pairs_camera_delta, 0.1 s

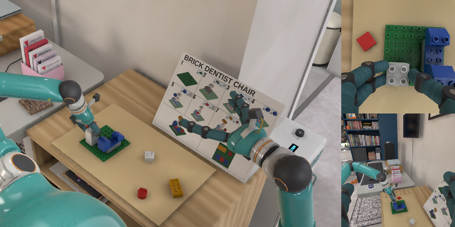R 92 -5 976, -62 -52 59, 79 -38 49, 126, tips 0 -75 146, 12 74 147, -12 74 147. L -273 58 1497, 13 52 84, 74 51 -43, 25, tips 0 21 144, 12 -21 146, -12 -21 146. Base. Camera 1140, 9 -74 -67

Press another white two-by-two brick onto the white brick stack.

R: position x=+0 y=+0 z=+1 thumb thumb_x=+0 thumb_y=+0 thumb_z=+0 | L: position x=-1 y=+7 z=+6 rotation rx=-0.3 ry=+0.0 rz=+0.0 grip=-15 thumb thumb_x=+0 thumb_y=-26 thumb_z=-13 index index_x=+0 index_y=+22 index_z=-9 middle middle_x=+0 middle_y=+23 middle_z=-9 | base forward=+0 left=+0 turn_left=+0.0
